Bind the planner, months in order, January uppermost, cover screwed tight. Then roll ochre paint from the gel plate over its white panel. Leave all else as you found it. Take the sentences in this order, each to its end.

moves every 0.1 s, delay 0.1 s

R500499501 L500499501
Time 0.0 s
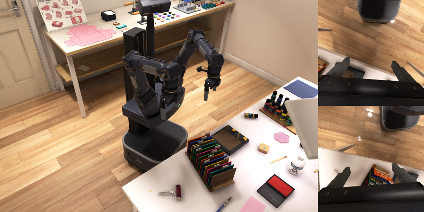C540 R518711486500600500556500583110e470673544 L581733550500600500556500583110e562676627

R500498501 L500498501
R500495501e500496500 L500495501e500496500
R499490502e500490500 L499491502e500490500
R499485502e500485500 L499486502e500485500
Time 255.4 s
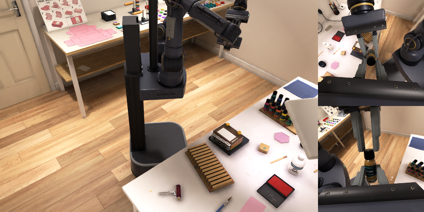C540 R596657559522562576594509466027e525597560 L599646564472578444416508553022e558610648

hold
L499499502
L499498503499500501500
L501496505497500502500
L502494508495500503500
L503493509495500503500
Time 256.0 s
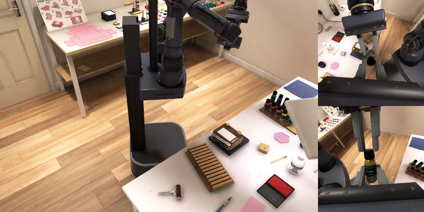C540 R596657559522561576594509466027e525597561 L599646564471577443416507553021e558610649

L503493509496500502500
L503493508
hold
hold
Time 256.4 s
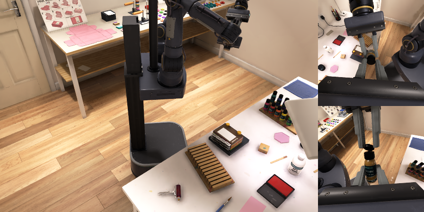C540 R596656559522561576594509466027e525597560 L600645566468573439415508553022e559610652

hold
L499497502499500501509
L499498501498500501500
L498500501497500502500
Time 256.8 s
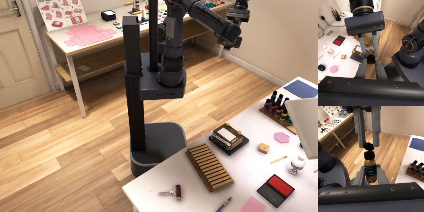C540 R596656559522561576594509466027e525597560 L600645566468572438415508553021e559610652

L498501500497500502500
L499501502495501503500
L500501503493501505500
L501503505490501507509
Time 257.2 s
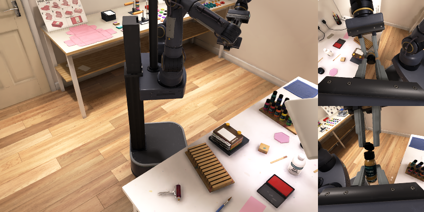C540 R596657559522562576594509466027e525597560 L600645566465567434415508553022e560611654

L501505506489501507500
L502507506489501507500
L501507505490501506500
L501506504493501504509
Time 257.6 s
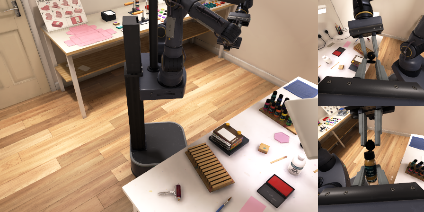C540 R596657559522562575594509466027e525597561 L602647568459552426415508553023e563613659

L499503503496501503513
hold
hold
hold
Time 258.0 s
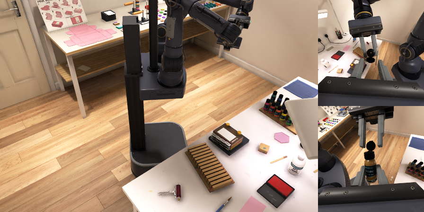C540 R596657559522562576593509466027e525597561 L602649568456547423415507553036e566615661

hold
L500498502501500499500
L502495505503499497500
L504490510508499495500
L506485515512499493500
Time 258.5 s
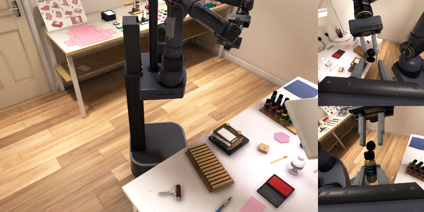C540 R596657559522562576593509466027e525597561 L603648570458550425415508553036e565614661

L508483518514499491500
L508483519514499491500
L508483519514499491500
L508484517514499491500
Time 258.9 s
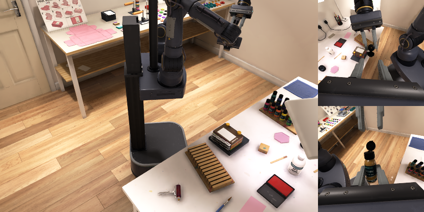C540 R596657559522562576594509466027e525597561 L606641577466568436415507553036e562612658

L505488512510499493500
L502493507506499496500
L500497504
hold
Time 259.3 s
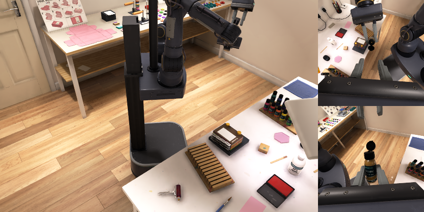C540 R596657559522562576594509466027e525597560 L609637581473579444415508552036e561611654

L499499501
hold
R498499500500500499508
R498497496498500499500
R498495490495499499500
R498491475489496499500
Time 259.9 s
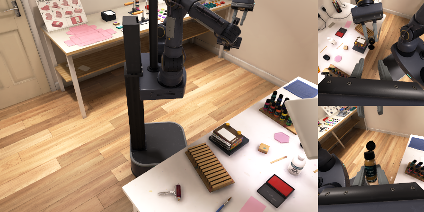C540 R596657558522562575594508466027e525597561 L609637581473579444415508552036e561611654

R498489459482494498500e503500488
R501491448476492498500e503500485
R505496445472492497500e504500484
R510504449471491497500e505501487
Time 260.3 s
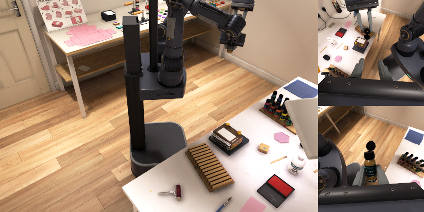C540 R596653543519577561596499472027e526597558 L609637581473579444415508552036e561611654

R513511455471491496500e505501490
R517520460470491496500e505501493
R521526464470491496500
R525533469470491496500
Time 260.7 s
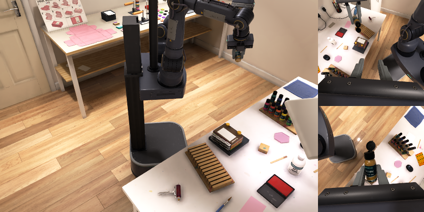C540 R602657523517595528598486488027e528597553 L609637581473579444415508552036e561611654

R527537474470491496500
R530542478470491496500
R533546482470491496500
R536549486470491496500
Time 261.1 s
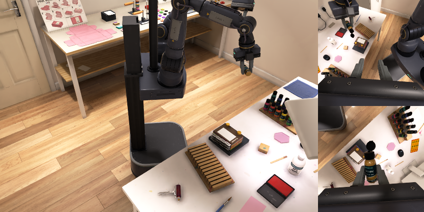C540 R613672511521597489598480508027e534597554 L609637581473579444415508552036e561611654

R538552489470490496500
R539555491470490496500
R538554493471491496500
R536552494473492497500e570558557
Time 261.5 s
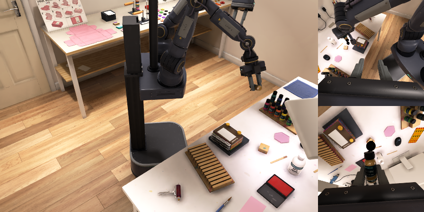C540 R629693506529584454594483528027e556604571 L609637581473579444415508552036e561611654

R534548496476492497500e562569553
R532544497479493497500e552579550
R533544498480493497500
R534545497482494498500
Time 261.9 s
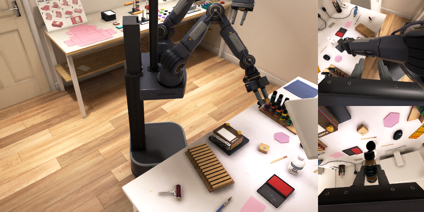C540 R644713503538562431590492543027e582631594 L609637581473579444415508552036e561611654

R538547496487495498500
R541548496492497499500
R541544495
R541540494
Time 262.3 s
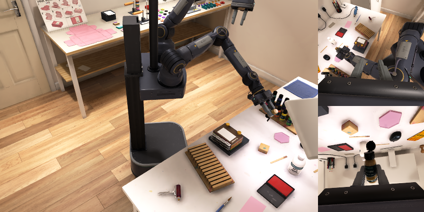C540 R660731502544547423587500550027e594667603 L609637581473579444415508552036e560611654

R540534491
R539529490
R534520489
R527512490
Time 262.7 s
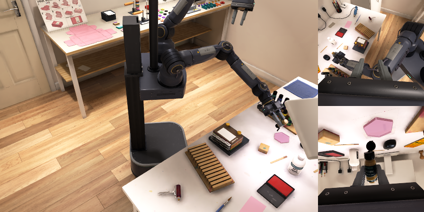C540 R678746499544547423587500550027e601683592 L609637581473579444415508552036e560611654

R517505493e507510478
R509502496e504505486
Re502502494
hold
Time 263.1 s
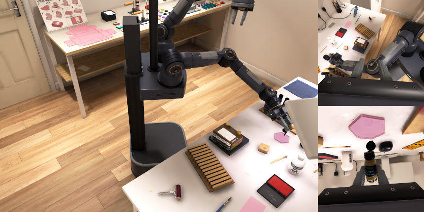C540 R686750495544547423587500550027e604688583 L609637581473579444415508553036e560611654

hold
hold
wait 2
R500500502
R500503504
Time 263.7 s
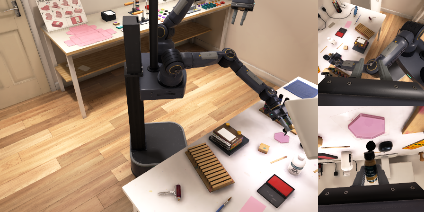C540 R686750495544547423587500550027e604688583 L609637581473579444415508552036e560611654

R501507507499500500500
R501509510
R501507509
R500504506
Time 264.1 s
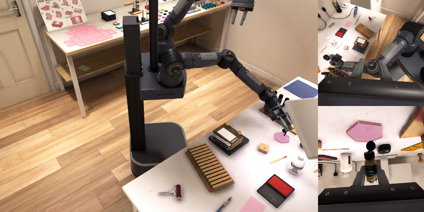C540 R687753498544546423587500550027e603691584 L609637581473579444415508552036e560611654

R499501502
hold
R499499501
R499498501500500500492
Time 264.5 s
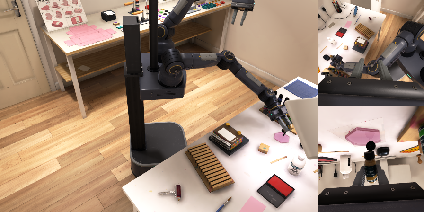C540 R687754499544546423587500550027e603692584 L609637581473579444415508553036e560611654

hold
R499498500
hold
R499499499
R498499495
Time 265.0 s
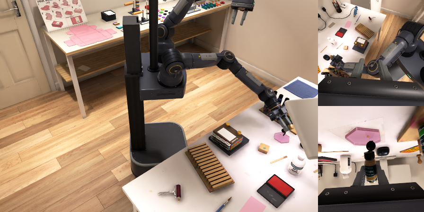C540 R687754499544546423587500550027e603692584 L609637581473579444415508552036e560611654

R498499491
R498498488
R499498488
R499498488
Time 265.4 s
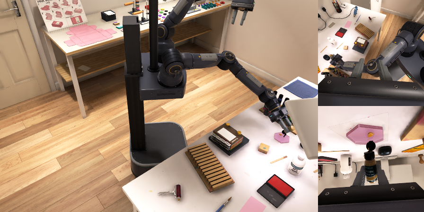C540 R687754496544546423587500550027e603692582 L609637581473579444415508552036e560611654

R498499488
R498499487
R498499489
hold
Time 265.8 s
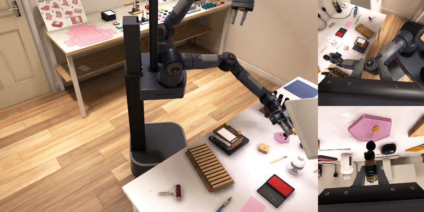C540 R687754491544546423587500550027e604692578 L609637581473579444415508552036e560611654

R499499501
R499498507
R499498510500500499508
R499498507
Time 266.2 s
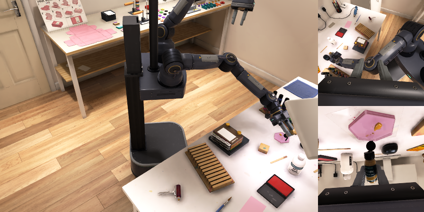C540 R687754490544546423587500550027e604692578 L609637581473579444415508552036e560611654

hold
hold
R499499501
hold
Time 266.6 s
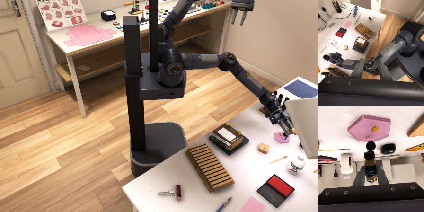C540 R687754492544546423587500550027e604693579 L609637581473579444415508553036e560611654

hold
hold
hold
hold
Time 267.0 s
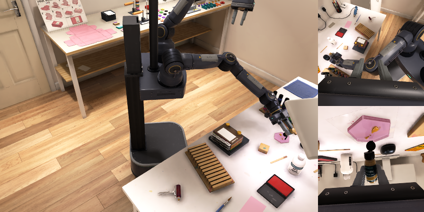C540 R687754492544546423587500550027e604693579 L609637581473579444415508553036e560611654

hold
R499498501
hold
hold
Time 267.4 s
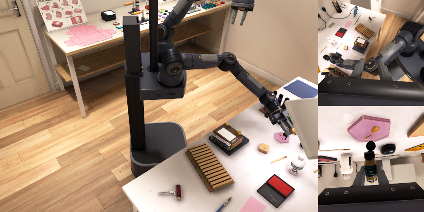C540 R687754492544546423587500550027e604693579 L609637581473579444415508552036e560611654

hold
R499498500500500500490
hold
hold
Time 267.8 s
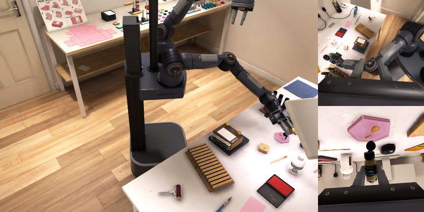C540 R687754492544546423587500550027e604692579 L609637581473579444415508553036e560611654

R499499501
hold
hold
hold
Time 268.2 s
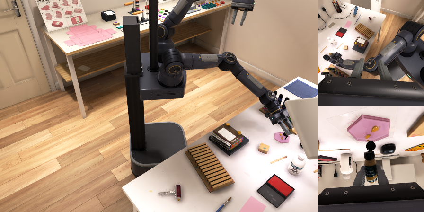C540 R687754492544546423587500550027e604692579 L609637581473579444415508552036e560611654

R499499501
R499499504
R499499507
R499498509
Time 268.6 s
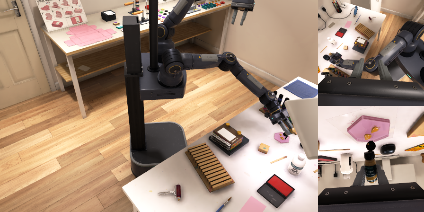C540 R687754492544546423587500550027e604693580 L609637581473579444415508552036e560611654

R499498509
R499499509
R500499510
R500499510
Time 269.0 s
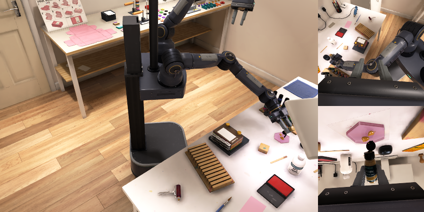C540 R687754496545546423587500550027e603692582 L609637581473579444415508553036e560611654

R500498509
R499499506
R499499501
R498499497
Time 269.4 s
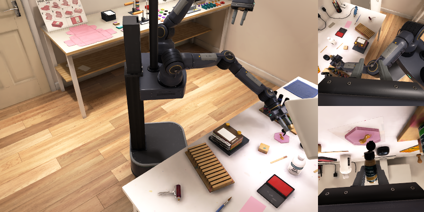C540 R687754499544546423587500550027e603692584 L609637581473579444415508553036e560611654

R498498495
R498498496500500500508
R499499498500500501500
hold
